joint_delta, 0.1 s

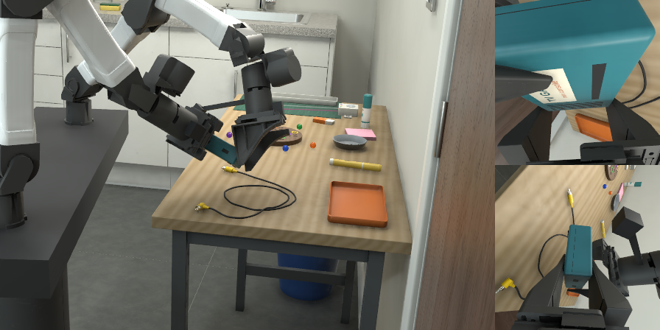R joints 36 4 142 -22 89 92, 377 -7 120, 65 51 -56, 47 30 83, 34. L joints 31 46 67 44 70 24, 459 -28 80, 14 -49 -86, 23 86 -45, 75. Camera 405 -1341 531, 4 94 -33, 100 -3 5

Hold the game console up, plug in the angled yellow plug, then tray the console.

R500500500497500503495 L499502493507500499500
